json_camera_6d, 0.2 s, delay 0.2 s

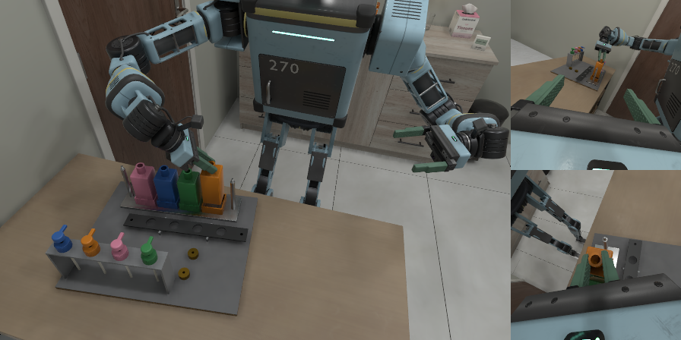R -117 -12 856, 60 46 66, 26 67 -70, 22. L 376 -49 808, -100 9 -3, -9 -74 67, 110. Base. Camera 1560, 3 -73 -69
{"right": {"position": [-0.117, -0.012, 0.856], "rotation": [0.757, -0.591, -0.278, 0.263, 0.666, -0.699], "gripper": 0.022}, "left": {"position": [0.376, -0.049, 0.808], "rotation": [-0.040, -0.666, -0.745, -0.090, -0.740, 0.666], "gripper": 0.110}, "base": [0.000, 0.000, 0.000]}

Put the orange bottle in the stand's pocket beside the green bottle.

{"right": {"position": [-0.117, -0.009, 0.857], "rotation": [0.758, -0.590, -0.279, 0.262, 0.666, -0.698], "gripper": 0.013}, "left": {"position": [0.376, -0.049, 0.808], "rotation": [-0.040, -0.666, -0.745, -0.090, -0.740, 0.666], "gripper": 0.110}, "base": [0.000, 0.000, 0.000]}
